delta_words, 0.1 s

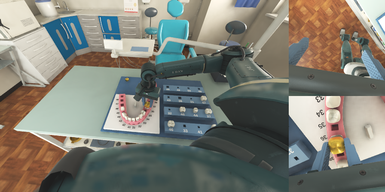R 17 464 358, 0 100 0, -94 0 34, 30. L -444 68 47, 0 100 0, 86 0 50, 110. Base. Head -30 48. Camera 539, 0 74 67, 100 0 0

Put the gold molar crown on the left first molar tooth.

R down 5 close 9 B500500500 E501500
